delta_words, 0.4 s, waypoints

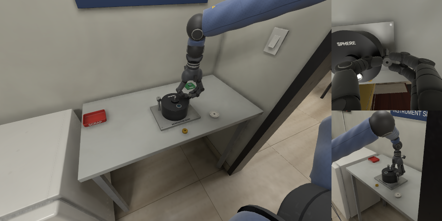R 135 466 625, 1 100 0, 97 -1 25, 12, tips 0 -20 158, 15 13 160, -15 15 161. Base. Head -13 43. Camera 569, 0 68 73, 100 0 0

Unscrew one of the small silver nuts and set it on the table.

R right 1 up 3 tipnear 1 ccw 42 close 12t500507497i500492497m500492496 B500500500
